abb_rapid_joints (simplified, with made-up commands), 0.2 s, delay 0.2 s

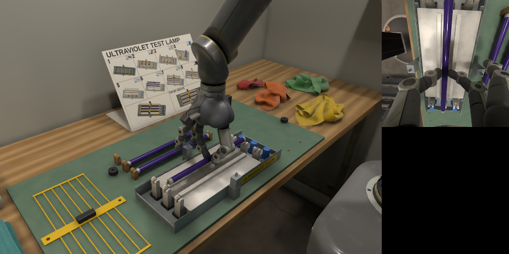R joints 1 22 -1 123 -10 42 -10, 492 -16 102, -2 0 -100, 100 -6 -2, 10, tips 0 -18 175, 30 95 176, 0 15 178, -30 94 176. Torso joints 800. Base. Camera 82 494 565, 60 -63 -50, -72 -69 1
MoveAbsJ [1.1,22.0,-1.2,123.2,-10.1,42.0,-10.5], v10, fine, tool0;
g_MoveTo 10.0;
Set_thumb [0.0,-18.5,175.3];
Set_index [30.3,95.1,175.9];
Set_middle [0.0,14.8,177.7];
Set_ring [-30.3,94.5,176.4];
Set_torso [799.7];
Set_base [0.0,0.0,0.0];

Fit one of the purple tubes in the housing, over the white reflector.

MoveAbsJ [1.6,24.3,-0.9,123.4,-8.8,38.9,-10.3], v60, fine, tool0;
g_MoveTo 0.0;
Set_thumb [0.0,-11.1,172.4];
Set_index [30.3,94.8,176.0];
Set_middle [0.0,2.2,172.7];
Set_ring [-30.3,94.4,176.4];
